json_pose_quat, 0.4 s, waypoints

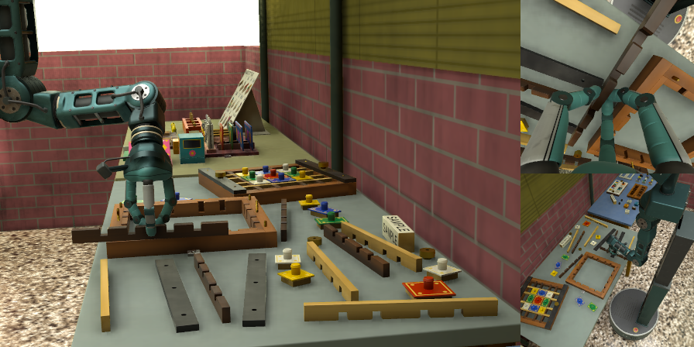R 315 -156 78, 0 0 -100, 8 100 0, 9, tips 0 -19 153, 8 5 150, -8 5 150. Base. Camera 272 -1560 438, 18 97 -19, 98 -19 -3
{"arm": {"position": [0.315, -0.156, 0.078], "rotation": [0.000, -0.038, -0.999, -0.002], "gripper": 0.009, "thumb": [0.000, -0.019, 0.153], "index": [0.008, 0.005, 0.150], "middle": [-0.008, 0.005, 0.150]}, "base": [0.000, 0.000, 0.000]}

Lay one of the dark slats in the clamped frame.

{"arm": {"position": [0.329, -0.093, 0.079], "rotation": [0.000, 0.183, -0.983, -0.005], "gripper": 0.000, "thumb": [0.000, 0.002, 0.142], "index": [0.006, -0.006, 0.146], "middle": [-0.006, -0.006, 0.146]}}
